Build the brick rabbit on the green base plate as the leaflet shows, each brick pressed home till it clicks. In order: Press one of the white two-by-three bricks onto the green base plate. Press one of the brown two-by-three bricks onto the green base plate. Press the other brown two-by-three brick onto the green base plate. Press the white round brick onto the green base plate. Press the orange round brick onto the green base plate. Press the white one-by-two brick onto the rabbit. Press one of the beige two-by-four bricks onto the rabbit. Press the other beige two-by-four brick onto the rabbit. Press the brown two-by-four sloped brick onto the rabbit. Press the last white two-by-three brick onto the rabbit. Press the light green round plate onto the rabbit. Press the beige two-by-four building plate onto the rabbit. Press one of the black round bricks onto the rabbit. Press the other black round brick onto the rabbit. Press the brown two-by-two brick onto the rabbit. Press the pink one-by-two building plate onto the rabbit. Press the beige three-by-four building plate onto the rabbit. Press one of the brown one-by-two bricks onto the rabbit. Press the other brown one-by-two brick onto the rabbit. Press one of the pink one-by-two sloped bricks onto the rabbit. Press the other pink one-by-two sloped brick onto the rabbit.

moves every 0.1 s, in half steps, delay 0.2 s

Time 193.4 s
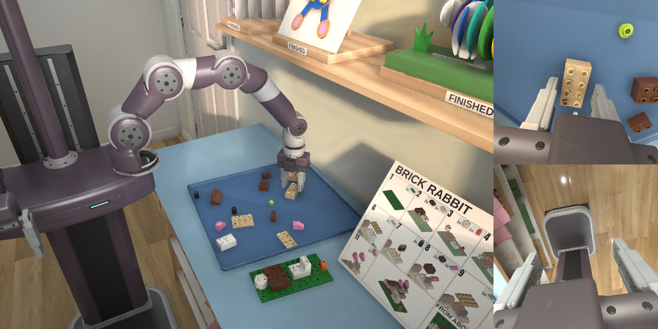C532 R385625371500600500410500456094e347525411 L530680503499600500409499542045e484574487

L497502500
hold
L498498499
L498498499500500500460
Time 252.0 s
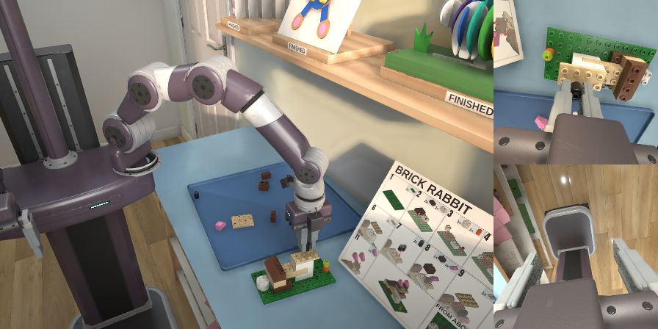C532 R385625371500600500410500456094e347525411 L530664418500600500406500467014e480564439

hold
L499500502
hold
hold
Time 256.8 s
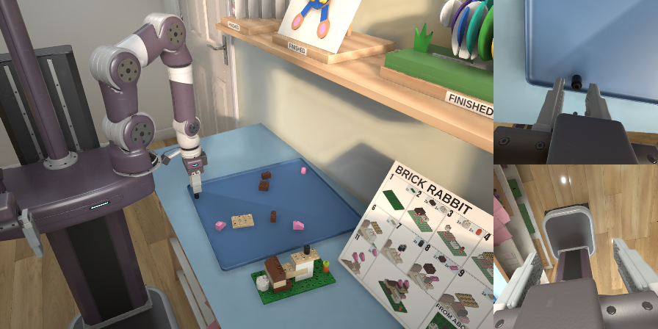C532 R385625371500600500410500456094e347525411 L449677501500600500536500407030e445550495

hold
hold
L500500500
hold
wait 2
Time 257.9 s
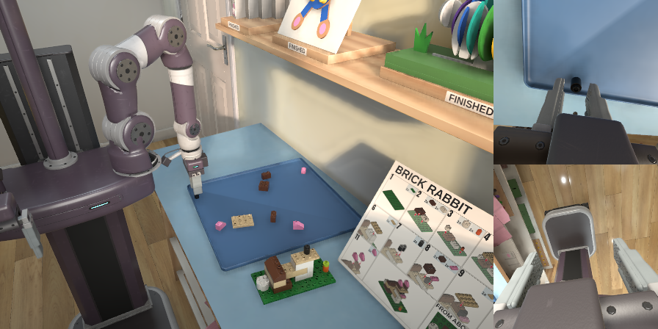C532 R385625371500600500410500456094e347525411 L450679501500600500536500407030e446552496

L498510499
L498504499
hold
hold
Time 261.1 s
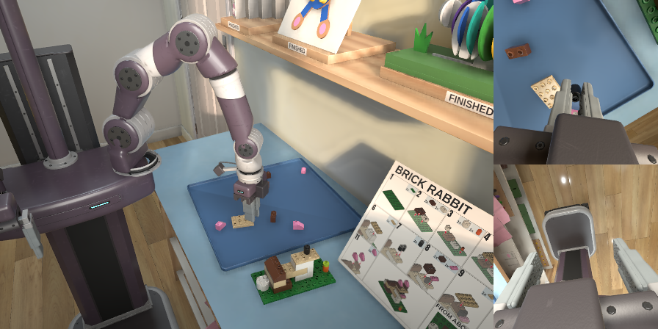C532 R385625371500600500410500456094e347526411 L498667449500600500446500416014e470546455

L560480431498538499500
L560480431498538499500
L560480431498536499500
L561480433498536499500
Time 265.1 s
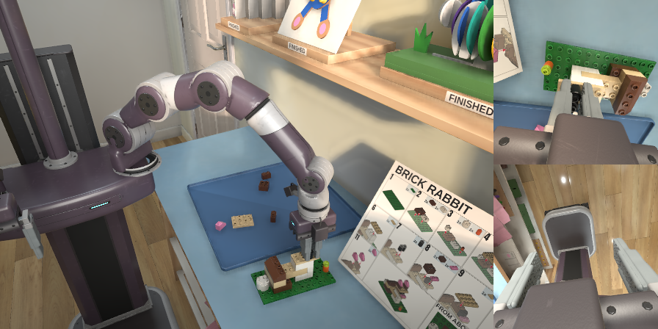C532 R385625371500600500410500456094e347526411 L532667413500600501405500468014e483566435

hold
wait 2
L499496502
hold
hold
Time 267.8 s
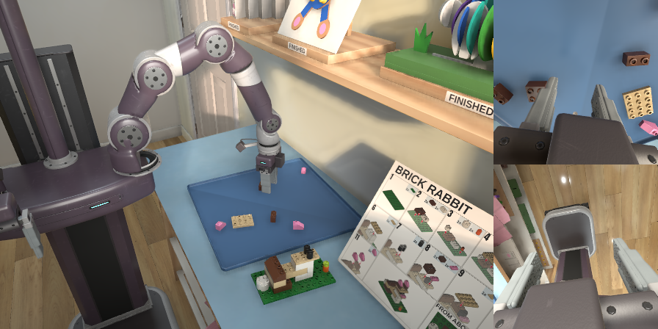C532 R385625371500600500410500456094e347526411 L509672496500600499463499407046e476555485

L491516536503490500500
L496510515
L499502504
hold
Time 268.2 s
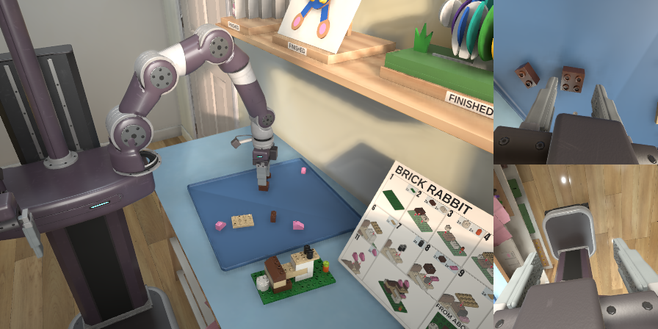C532 R385625371500600500410500456094e347526411 L506676510500600500478500403046e475559494

L498498499500500500500
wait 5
L498500499
hold
hold
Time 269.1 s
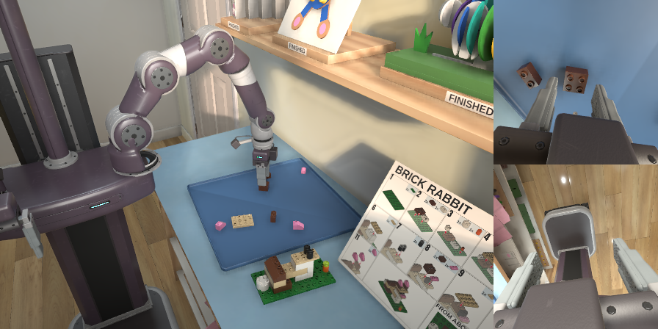C532 R385625371500600500410500456094e347526411 L506677511500600500478500402046e475559494

hold
L500506500500498500500
L500516500
L499524502
L497526500
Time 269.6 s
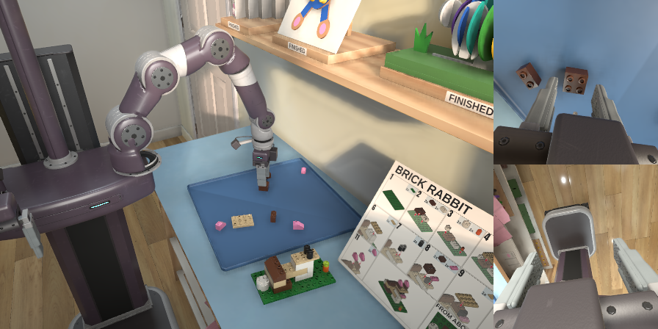C532 R385625371500600500410500456094e347526411 L506677511500600500478500402046e476560494

Re500502500 L497520500e514512509
L498508499
L498502499
hold
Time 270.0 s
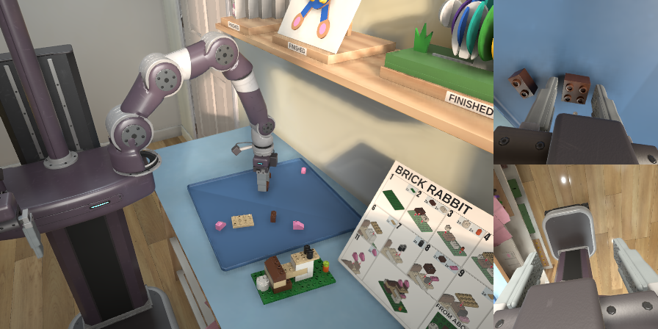C532 R385625371500600500410500456094e347526411 L506683511500600500479500402046e478564496

L498498499500498500460
L498498499500498500460
L500498500500500500465
hold
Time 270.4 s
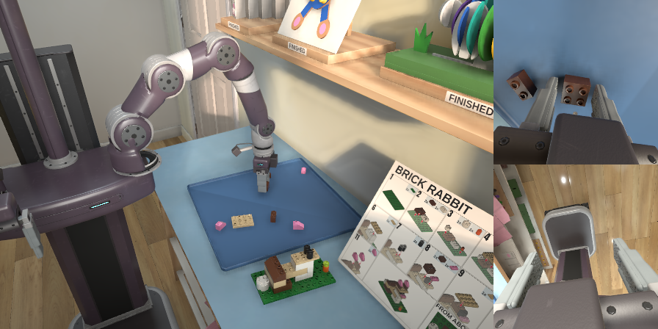C532 R385625371500600500410500456094e347526411 L506683511500600500479500402035e479564496

L497498500
hold
hold
hold
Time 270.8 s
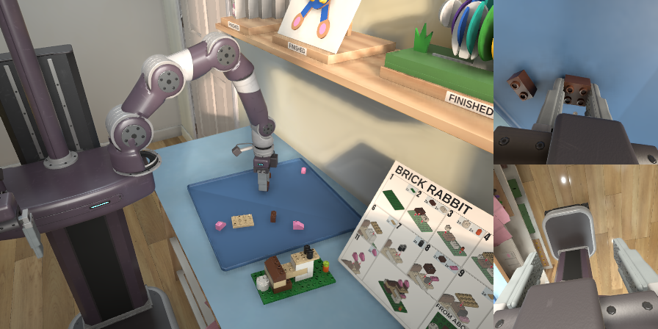C532 R385625371500600500410500456094e347526411 L506683511500600500479500402030e479564496

L498482499
L501464496
L504450477500496500500
L507444454500492500500
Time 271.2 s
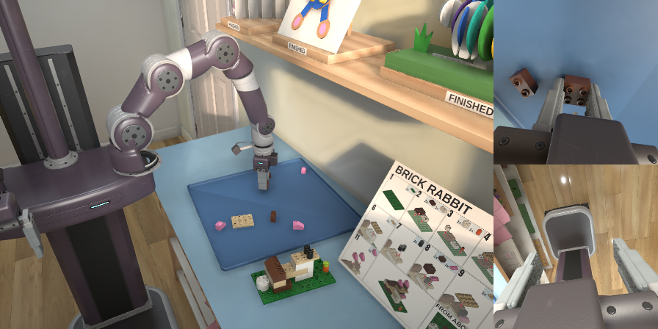C532 R385625371500600500410500456094e347526411 L506681511500600500479500402030e478563496

L512454427500488500500
L516472406498486499500
L516482396497484500500
L517482395497484500500
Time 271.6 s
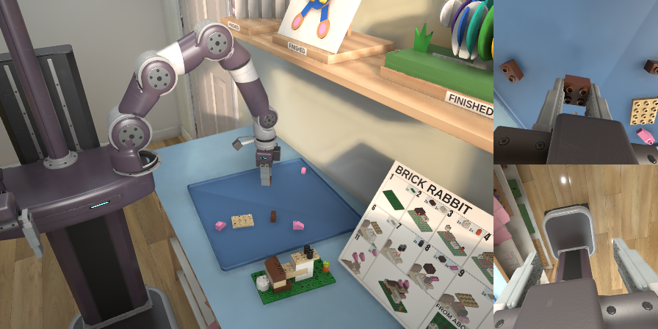C532 R385625371500600500410500456094e347526411 L508671499500600501486501401030e476555488

L518480398498484499500
L516480396498484499500
L516482396497484500500
L516482396497484500500
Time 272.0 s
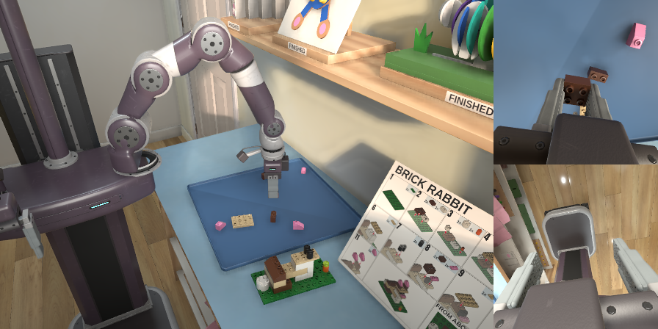C532 R385625371500600500410500456094e347526411 L513667477500600501498501400030e477551473

L516482396499484502500
L519482396499484502500
L517482395498484499500
L516482396498484499500
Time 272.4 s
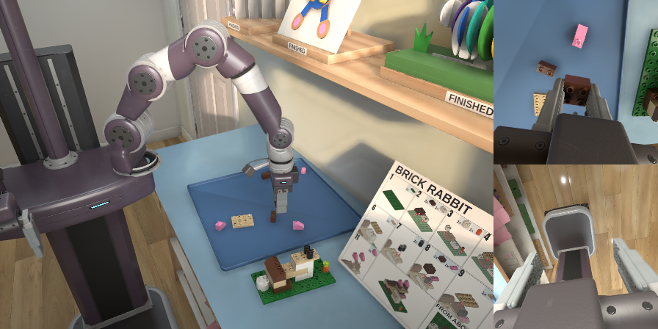C532 R385625371500600500410500456094e347526411 L517663454499600501510501401030e476550460

L516482396497482500500
L518482398497482500500
L518482400498484499500
L514484408498486499500
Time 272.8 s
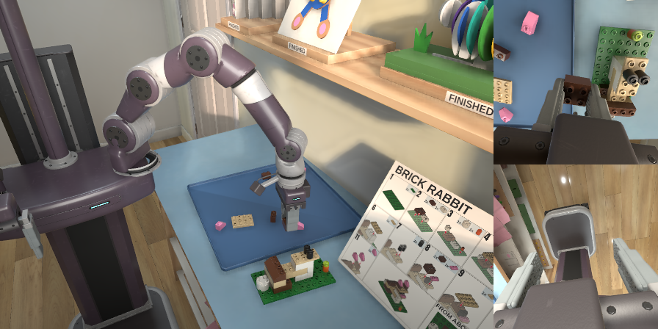C532 R385625371500600500410500456094e347526411 L521660432499600501523501403030e476552448

L508494434498490499500
L505506463498494499500
L502506486
hold
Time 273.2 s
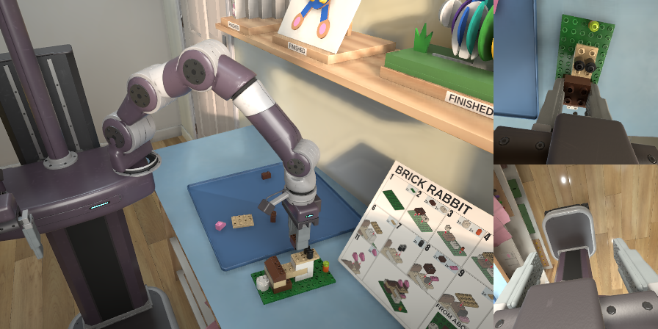C532 R385625371500600500410500456094e347526411 L524658415500600501532501405030e477556438

L497498500
hold
hold
hold
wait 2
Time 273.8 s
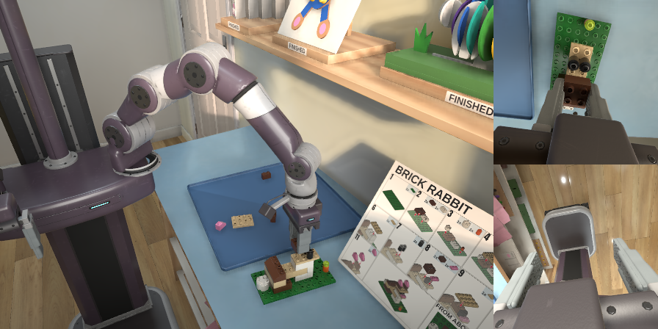C532 R385625371500600500410500456094e347526411 L525659414500600500532500405030e477557437

hold
L496510502499500502500
L494522501
L497528500
L500524500
L499514502
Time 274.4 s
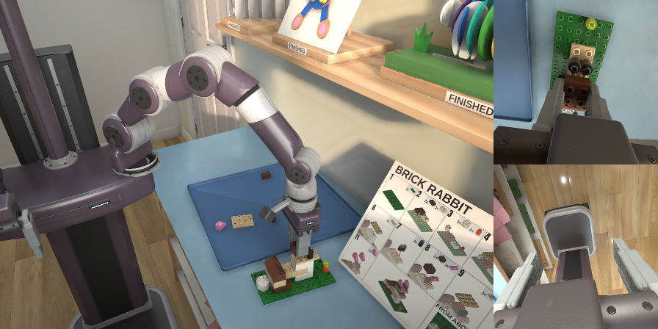C532 R385625371500600500410500456094e347526411 L524662414499600500532500405030e478559436

hold
hold
hold
L498496499
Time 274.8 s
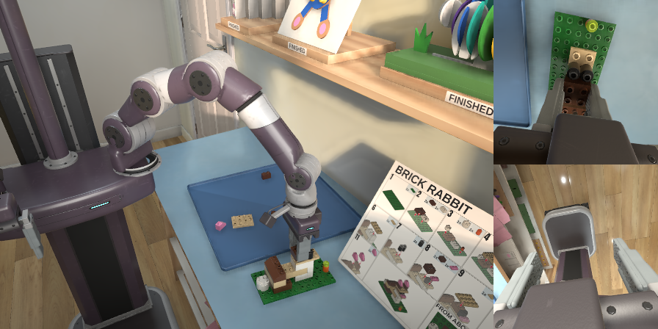C532 R385625371500600500410500456094e347526411 L525665414499600500532500405030e479561436

L500494500
hold
hold
hold
L496510499
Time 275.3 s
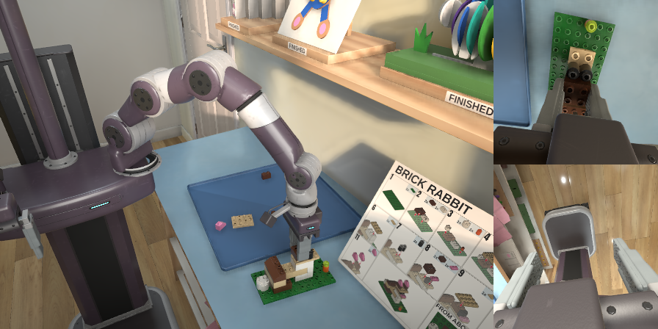C532 R385625371500600500410500456094e347526411 L525665414499600500532500405030e479561436

L496522499
L497522500
L496520502499500502500
L496522502
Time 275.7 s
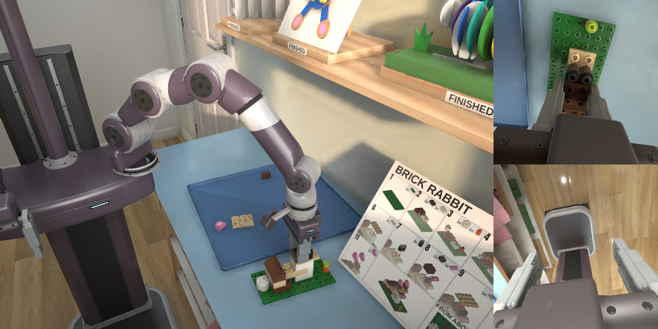C532 R385625371500600500410500456094e347526411 L525667414500600500532500405030e480562435

hold
hold
L497510500
L497500500
L497498500
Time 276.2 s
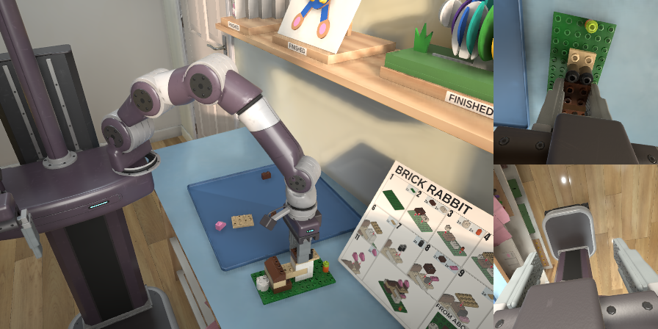C532 R384625371500600500410500456094e347526411 L525667414499600499532500405030e480563435

L496498502500500500512
L496498502
hold
hold
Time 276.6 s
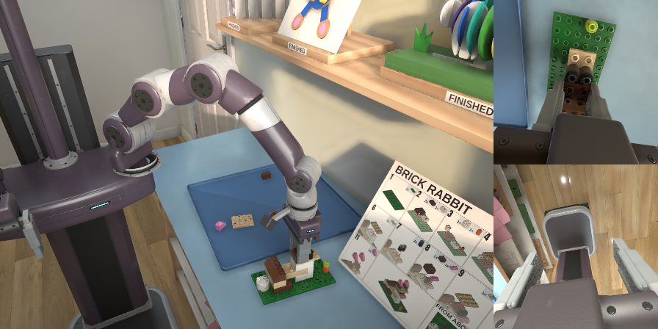C532 R385625371500600500410500456094e347526411 L525667414499600500532500405032e480562436

hold
hold
L499482502
L499462504
L501442521501502498500
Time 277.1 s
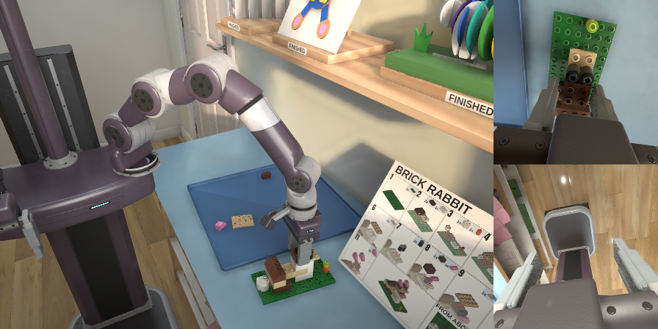C532 R385625371500600500410500456094e347526411 L525667414499600500532500405042e480562436

L505434544500506497500
L511462571500508497500
L513500594500510500500
L514520602500512500500
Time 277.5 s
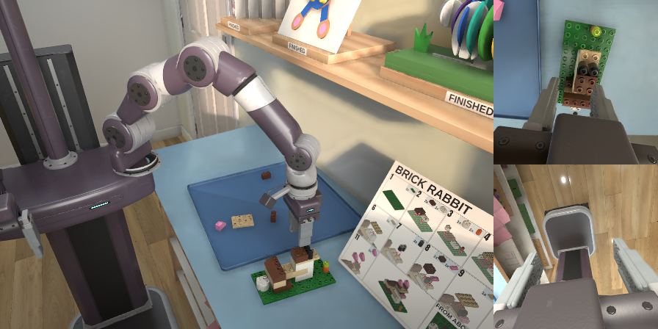C532 R385625371500600500410500456094e347526411 L526655420501600499529499404042e477555440

L514524605501514498497
L514524605501514496500
L514524605501512496500
L511526606501512498500
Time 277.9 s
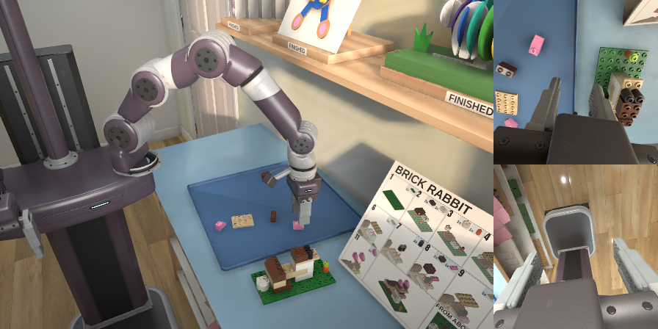C532 R385625371500600500410500456094e347526411 L529660443501600499520499402039e479554451

L514526605501512498500
L514526605503512497500
L514526605503512497500
L512526604501512498500
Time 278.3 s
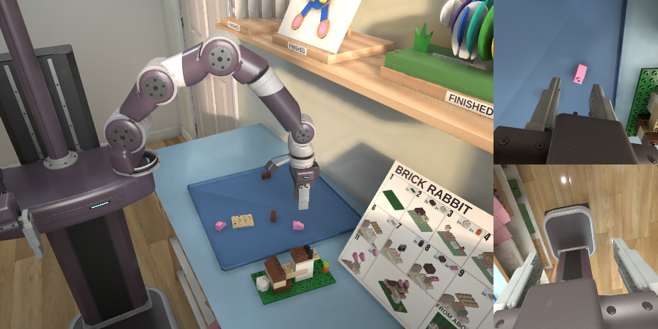C532 R385625371500600500410500456094e347526411 L532665465502600498511498401039e483557464

L514524605501514498500
L515520607501514496500
L515518607501512496500
L514514605503512497500
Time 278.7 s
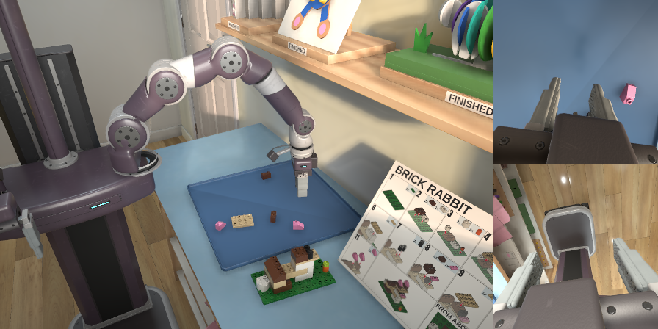C532 R385625371500600500410500456094e347526411 L535671488503600498501498400039e486563477

L514510605503512497500
L514504608503512497500
L514502608503512497500
L517500605503512497500
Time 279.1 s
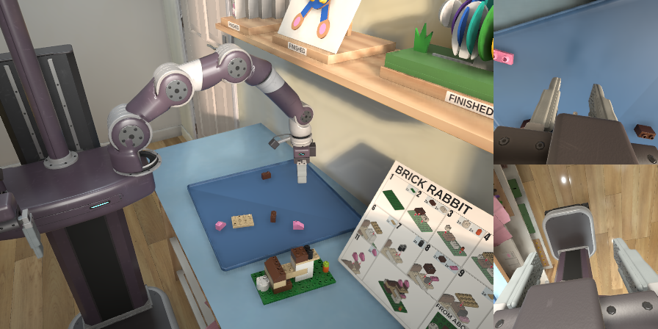C532 R385625371500600500410500456094e347526411 L538674511505600498492498400039e487571491

L515500598503512497500
L509506570501508498500
L505512538501504498500
L503510515
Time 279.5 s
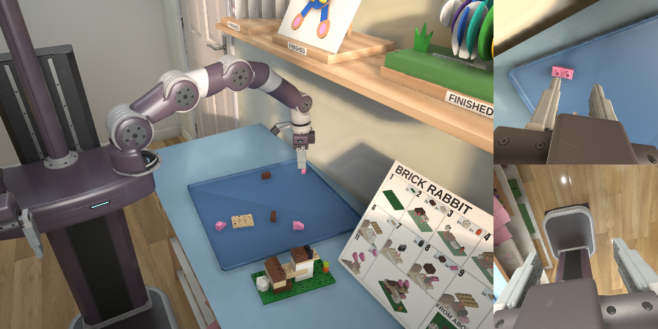C532 R385625371500600500410500456094e347526411 L541675533506600498483499401039e486581503

hold
hold
hold
hold
hold
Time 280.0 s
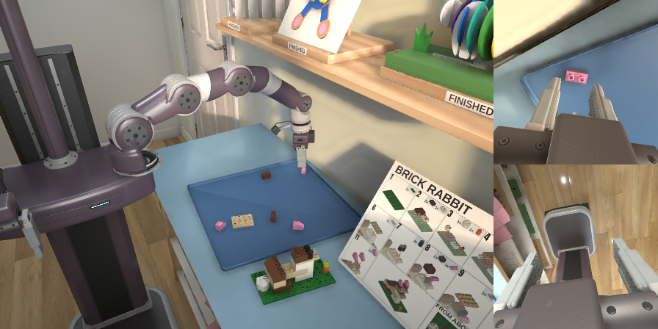C532 R385625371500600500410500456094e347526411 L541676536507600498482499402039e486586505

L500498497
hold
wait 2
L498506499
L498518499
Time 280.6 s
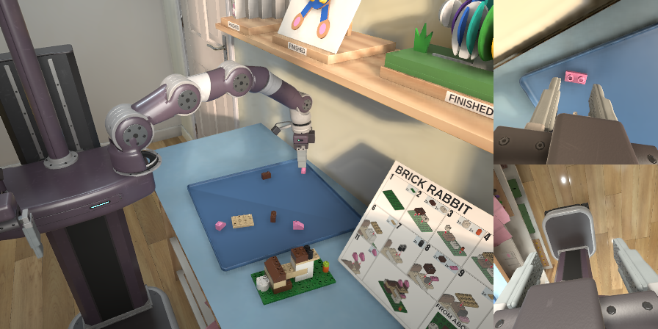C532 R385625371500600500410500456094e347526411 L542676536507600498482499402039e486586505

L498528499
L498532499
L498524499
L498512499
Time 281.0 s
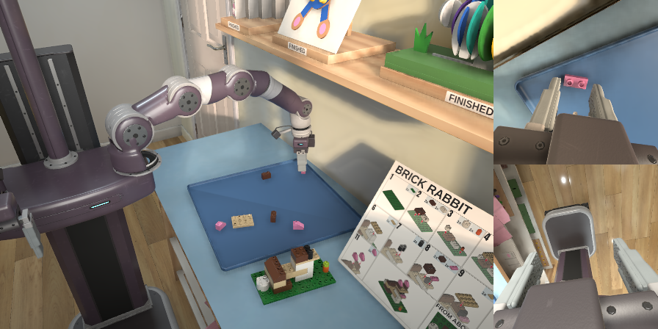C532 R385625371500600500410500456094e347526411 L542681536506600498482499402039e487589505

hold
L497498500
L497496500501500498461
hold
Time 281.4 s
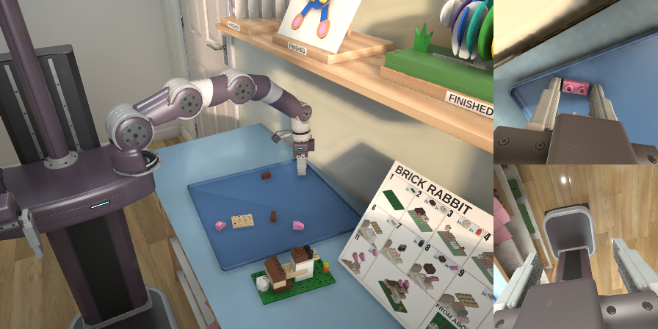C532 R385625371500600500410500456094e347526411 L542684536507600498482499402039e487592506

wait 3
L498498499
hold
hold
L498482499
L498466496500504500500
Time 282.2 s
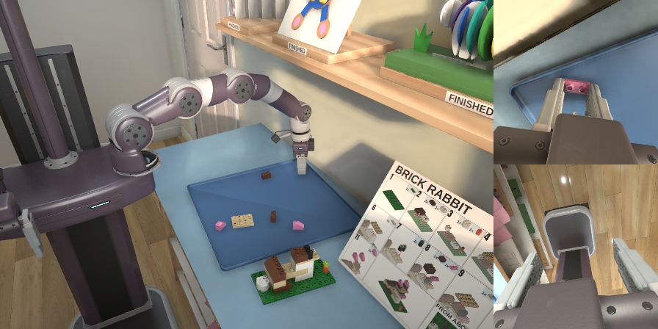C532 R385625371500600500410500456094e347526411 L542684536507600499482500402031e487591506

L496452476502516501500
L495450449502530501500
L494466422503546503500
L493486406502560504500
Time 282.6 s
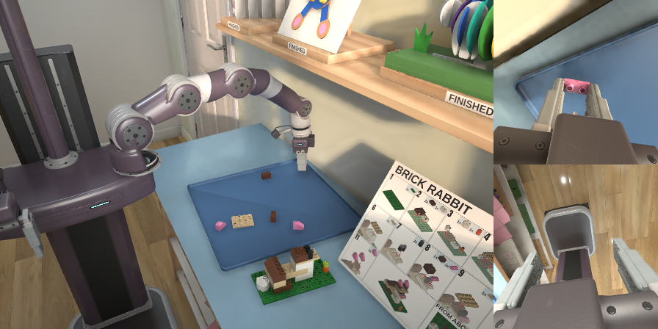C532 R385625371500600500410500456094e347526411 L541678534507600499477501403031e486585504

L492496397502564504500
L491496396502564504500
L491492396502566501500
L492488397500566503500
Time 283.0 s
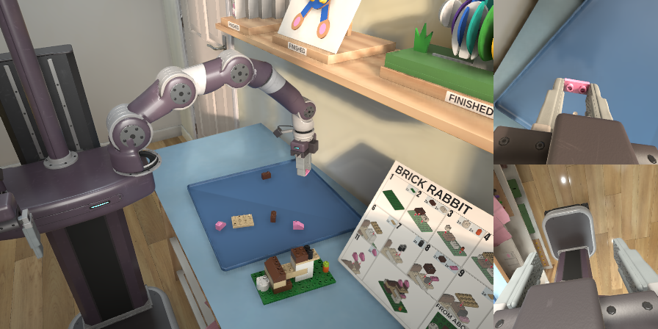C532 R385625371500600500410500456094e347526411 L541674515505600499440502420031e487575494

L491486399500566503500
L494484398500564503500
L492482397500564503500
L491480399497566503500
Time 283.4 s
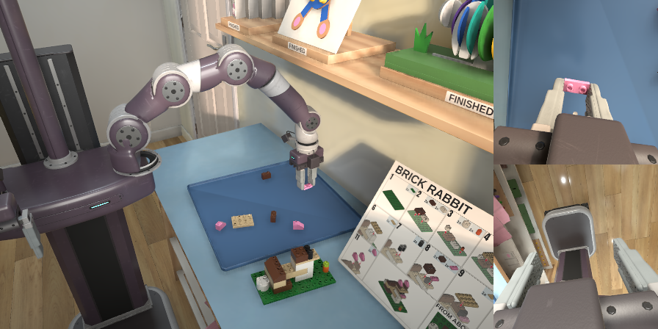C532 R385625371500600500410500456094e347526411 L539672492502600499409502458031e488569481

L492478400497566503500
L492478400499564502500
L492478400499564502500
L491478399497564503500
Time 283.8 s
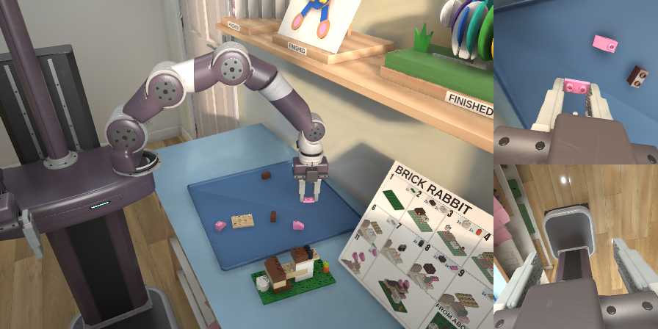C532 R385625371500600500410500456094e347526411 L538668470499600499400499506031e488565468

L494478398496564502500
L492478400496564502500
L492478400495564503500
L492478400495564503500
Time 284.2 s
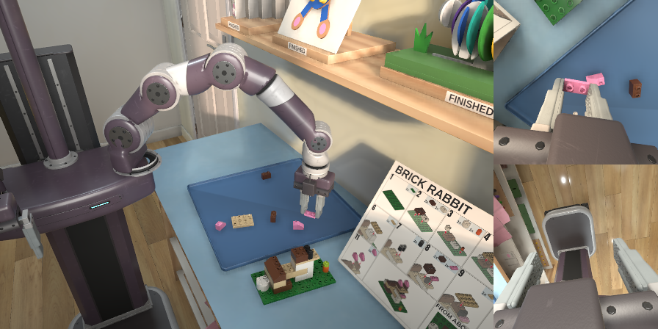C532 R385625371500600500410500456094e347526411 L537664448497600499415498553031e486563456

L491480404496562502500
L492482413496556502500
L494494438496538502500
L496504468497520500500
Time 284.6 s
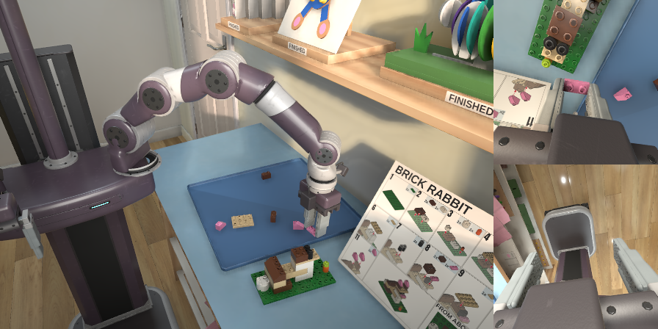C532 R385625371500600500410500456094e347526411 L536660426494600499449498586031e485564444

L497504487497510500500
L498500499
hold
hold
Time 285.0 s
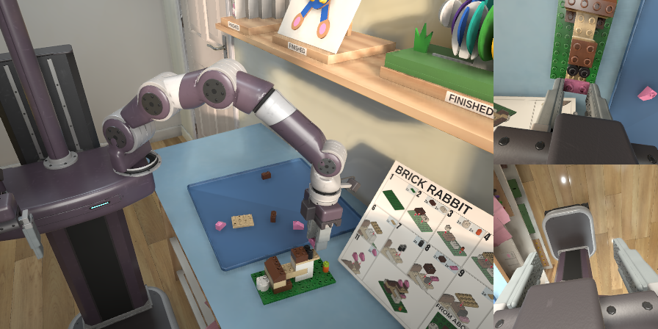C532 R385625371500600500410500456094e347526411 L535660417493600498468500595031e485567439

hold
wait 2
L497496503
hold
hold
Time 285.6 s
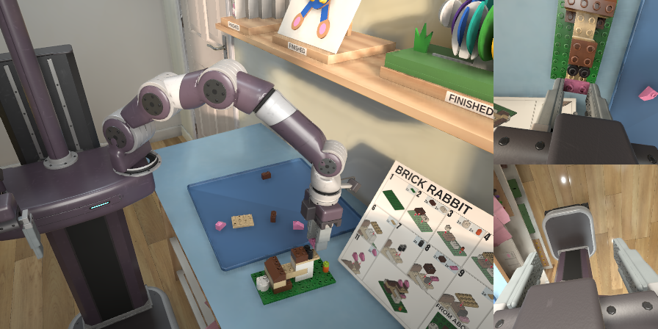C532 R385625371500600500410500456094e347526411 L535660417493600498468500595031e485567439

hold
L499510502500498497500
L500522503
L499526502501500498500
L497524500
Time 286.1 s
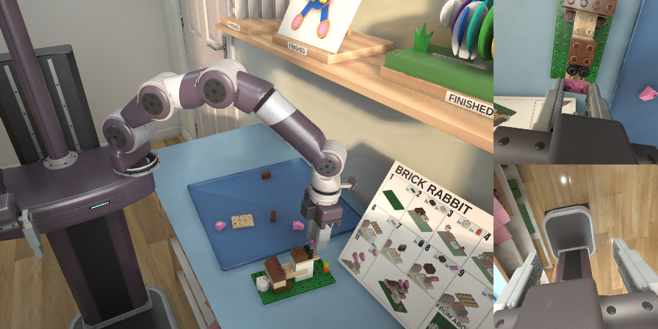C532 R385625371500600500410500456094e347526411 L536661417494600498467500595031e485567440

L497514500
hold
hold
hold
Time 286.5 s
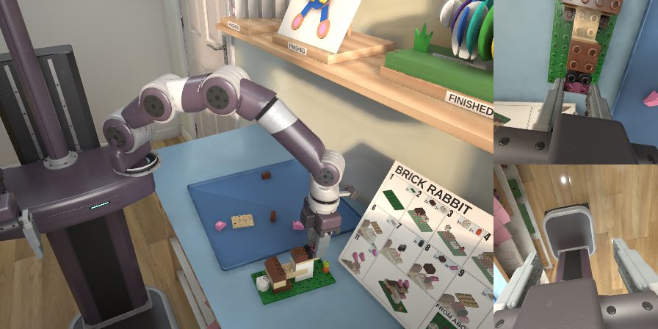C532 R385625371500600500410500456094e347526411 L536666417494600498467500595031e486570439

L497502500
L497508497
L497512500
L497514503
